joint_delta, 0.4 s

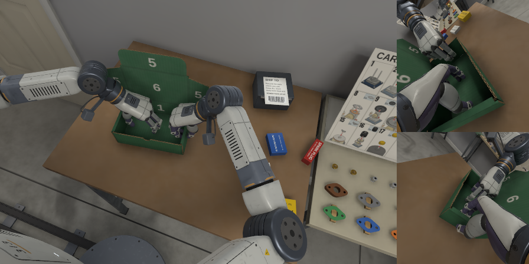R joints 54 37 -53 89 92 -80 -59, 528 -121 835, 2 1 -100, -16 99 1, 7, tips 15 31 124, 22 53 122, 5 53 121, -11 44 55, -22 42 51. L joints 64 32 -75 95 84 -57 -28, 519 18 817, 2 -1 -100, -13 99 -2, 63, tips 15 -8 124, 23 -85 126, 7 -86 125, -10 -41 65, -21 -39 58. Torso joints 632. Camera 189 -283 1513, 47 16 -87, 34 -94 1

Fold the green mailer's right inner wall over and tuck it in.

R485498503478511506486493t504532486i498493498m500496498r500499502l500500499 L490498498487503506485499t500500500i500501499m500500500r500501499l500500500 T499
